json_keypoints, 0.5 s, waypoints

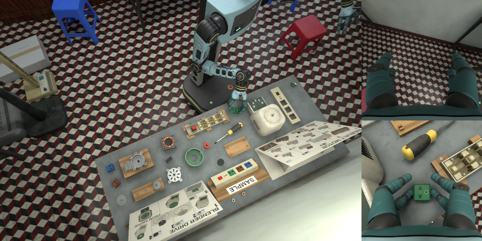R 422 -284 829, 43 -47 -77, -74 -68 0, 36, tips 19 -27 131, 19 26 131, -19 27 131, -19 -26 131. L 498 593 957, 67 -1 -74, -2 -100 0, 112, tips 19 66 131, 19 -66 131, -19 -66 131, -19 66 131. Base. Camera 600 -856 2043, -27 22 -94, 65 76 -1
{"right": {"points": [369.5, -227.1, 921.1, 442.3, -264.7, 829.1, 401.0, -302.5, 828.9], "thumb": [18.6, -26.5, 131.0], "index": [18.6, 25.6, 131.1], "middle": [-18.6, 26.6, 131.0], "ring": [-18.6, -25.8, 131.1]}, "left": {"points": [417.7, 594.7, 1046.1, 496.8, 527.3, 957.0, 498.9, 659.0, 956.5], "thumb": [18.6, 66.1, 131.1], "index": [18.6, -66.1, 131.0], "middle": [-18.6, -66.1, 131.0], "ring": [-18.6, 66.1, 131.0]}, "base": [0.0, 0.0, 0.000]}

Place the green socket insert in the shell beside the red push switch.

{"right": {"points": [369.5, -227.2, 921.1, 441.4, -265.5, 829.1, 402.0, -301.7, 828.9], "thumb": [18.6, -25.1, 131.4], "index": [18.6, 25.1, 131.3], "middle": [-18.6, 24.7, 130.9], "ring": [-18.6, -25.7, 131.0]}, "left": {"points": [417.6, 594.6, 1046.2, 496.7, 527.2, 957.2, 498.8, 658.9, 956.7], "index": [18.6, -66.2, 131.0], "middle": [-18.6, -66.2, 131.0], "ring": [-18.6, 66.2, 131.0]}, "base": [0.0, 0.2, 0.000]}
